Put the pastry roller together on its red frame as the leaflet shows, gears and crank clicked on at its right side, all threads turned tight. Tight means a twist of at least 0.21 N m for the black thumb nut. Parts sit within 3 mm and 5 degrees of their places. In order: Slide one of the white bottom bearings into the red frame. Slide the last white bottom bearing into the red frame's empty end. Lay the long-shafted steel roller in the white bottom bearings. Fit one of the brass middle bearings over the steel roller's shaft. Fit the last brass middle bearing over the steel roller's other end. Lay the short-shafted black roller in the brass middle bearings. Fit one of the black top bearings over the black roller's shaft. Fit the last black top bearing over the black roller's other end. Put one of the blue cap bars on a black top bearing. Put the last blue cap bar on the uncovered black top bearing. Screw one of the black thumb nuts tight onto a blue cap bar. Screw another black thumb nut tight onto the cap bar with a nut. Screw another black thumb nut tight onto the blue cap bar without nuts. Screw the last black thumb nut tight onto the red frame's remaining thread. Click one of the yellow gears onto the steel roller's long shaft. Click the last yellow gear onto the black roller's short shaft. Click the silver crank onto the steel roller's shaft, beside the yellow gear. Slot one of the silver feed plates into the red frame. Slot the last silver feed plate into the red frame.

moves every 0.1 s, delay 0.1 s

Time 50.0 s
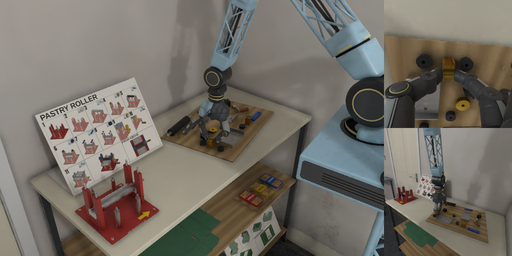C531 R522702564495600503412495548012t500481675i530611668m500517678r470609669e563527536

R500481500i500492505r500493504
R500490501i500492505r500496502
R500497500i500492504r500498501
R500500500r500497502
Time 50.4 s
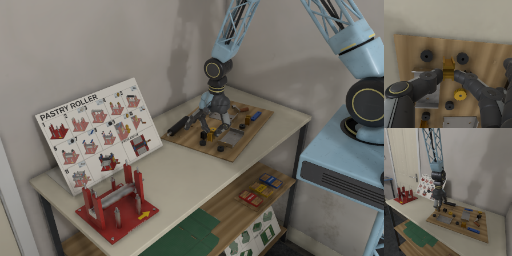C531 R522694564495600503412494548012t500481675i530601673m500517678r470603673e568522533

hold
R499500499
R494497493500497500500i500498501r500500499
R487494486500493500500e502495494
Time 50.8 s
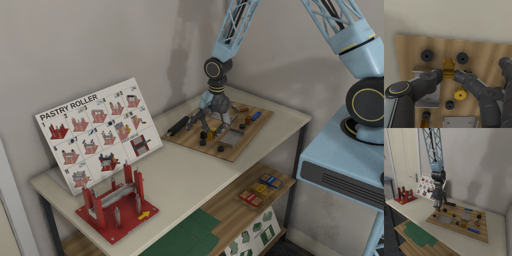C531 R522694564495600503412494548012t500481675i530596676m500517678r470601675e568522533

R477488474500488500500r500500499
R469484466500483501500r500496502
R462481457499479501500r500494503
R459480454499477500500
